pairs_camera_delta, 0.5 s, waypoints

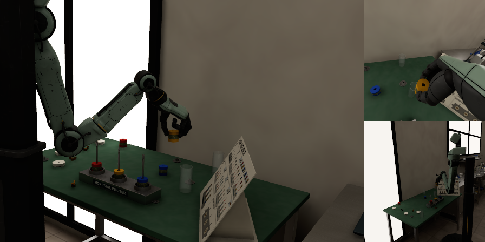R -32 44 1551, -9 86 50, 99 1 16, 33, tips 20 28 149, 31 81 150, 8 81 150, -13 51 68. Base. Camera 660, 5 -97 -23

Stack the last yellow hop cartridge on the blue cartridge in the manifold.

position x=-90 y=+7 z=-41 rotation rx=+1.3 ry=-20.9 rz=-3.8 grip=-15 thumb thumb_x=+1 thumb_y=+18 thumb_z=-4 index index_x=-1 index_y=-9 index_z=-2 middle middle_x=+0 middle_y=-9 middle_z=-3 ring ring_x=+0 ring_y=+0 ring_z=+0 | base forward=+0 left=+0 turn_left=+0.0
